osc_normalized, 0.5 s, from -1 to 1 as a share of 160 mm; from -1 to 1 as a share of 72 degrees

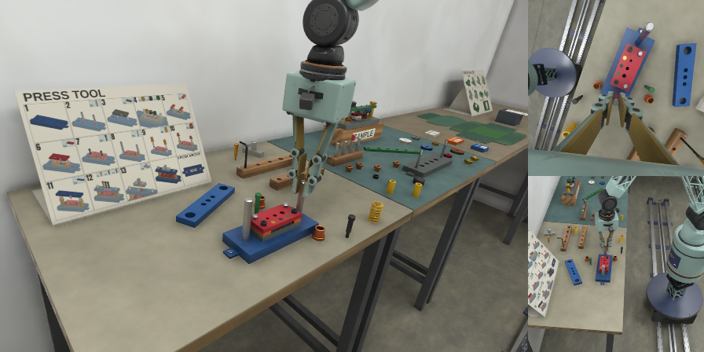R 641 -64 960, 0 0 -100, 98 -19 0, 14. Base. Camera 491 623 1292, 31 -85 -42, -92 -38 10

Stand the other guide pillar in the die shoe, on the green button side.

[-0.001, 0.000, 0.006, -0.001, -0.002, 0.002, 0.69, 0.000, 0.000, 0.000]
